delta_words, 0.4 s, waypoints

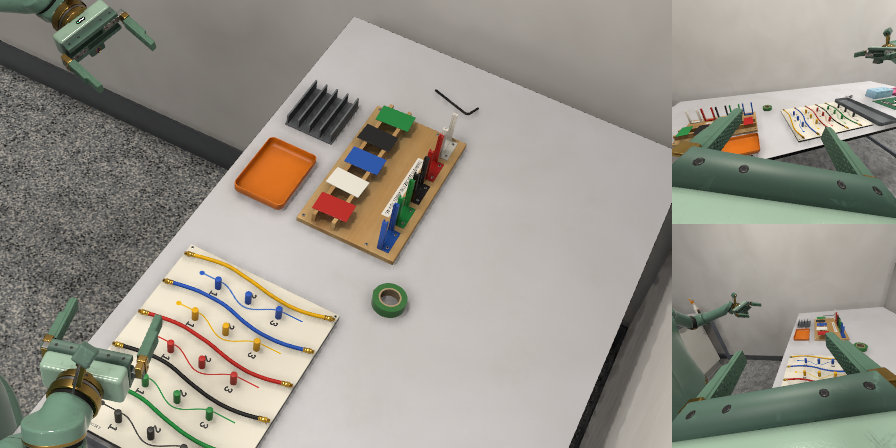R -167 1283 880, 22 9 97, 97 -7 -21, 110. L -226 1348 1456, 73 8 -68, -67 25 -69, 110. Camera 1583, 8 76 64, 99 -11 0

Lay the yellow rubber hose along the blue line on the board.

R right 21 down 17 away 18 tipnear 5 cw 3 tipleft 1 close 51 L left 1 up 1
